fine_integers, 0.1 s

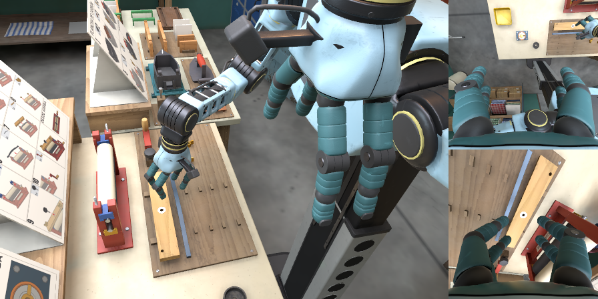R 382 -90 952, 13 1 -99, 87 47 12, 43, tips 19 -30 131, 19 30 131, -19 29 131, -19 -29 131. L 271 282 1418, 0 0 -100, 0 -100 0, 112, tips 19 66 131, 19 -66 131, -19 -66 131, -19 66 131. Base. Camera 418 487 1636, -21 -69 -69, -97 22 7
38184,-8971,95198,15627,26018,1183,4329,1896,-2981,13137,1857,2968,13110,-1857,2919,13131,-1857,-2917,13132,27131,28158,141814,31394,15,-39,11170,1856,6611,13104,1857,-6607,13105,-1857,-6607,13104,-1857,6614,13101,0,0,0

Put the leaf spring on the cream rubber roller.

35482,-10223,90175,20128,22477,1791,4331,1897,-2979,13134,1857,2972,13105,-1857,2949,13135,-1857,-2946,13137,27154,28171,141802,31418,14,-40,11170,1856,6611,13104,1857,-6607,13105,-1857,-6607,13105,-1857,6614,13101,-6,0,0
